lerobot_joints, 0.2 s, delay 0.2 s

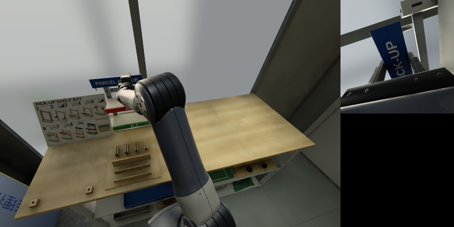R joints -16 42 73 -121 28 38, 772 111 393, 98 -14 -15, -15 2 -99, 55. Torso joints 578. Base. Camera 20 126 783, 70 -25 -67, -33 -94 0
{"j1.pos": -16.1, "j2.pos": 41.9, "j3.pos": 73.1, "j4.pos": -120.9, "j5.pos": 28.3, "j6.pos": 38.1, "grip.pos": 50, "t1.pos": 578.4, "forward.pos": 0.0, "left.pos": 0.0, "turn_left.pos": 0.0}

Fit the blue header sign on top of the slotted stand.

{"j1.pos": -9.5, "j2.pos": 47.3, "j3.pos": 61.7, "j4.pos": -122.1, "j5.pos": 18.9, "j6.pos": 36.0, "grip.pos": 41, "t1.pos": 578.4, "forward.pos": 0.0, "left.pos": 0.0, "turn_left.pos": 0.0}
